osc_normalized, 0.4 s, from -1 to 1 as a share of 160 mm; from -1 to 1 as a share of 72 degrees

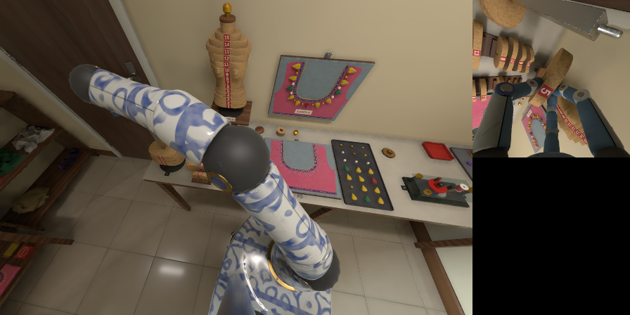R 346 565 366, 65 12 -75, 74 13 66, 12, tips 0 -23 146, 1 7 144, -9 7 142. Base. Camera 5 175 744, 50 18 -85, 33 -94 0

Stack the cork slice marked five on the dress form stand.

[-0.006, 0.198, 0.226, 0.040, -0.216, -0.008, 0.85, 0.000, 0.000, 0.000, 0.000, 0.000, 0.000, 0.000, 0.000, 0.000, 0.000, 0.000, 0.000]
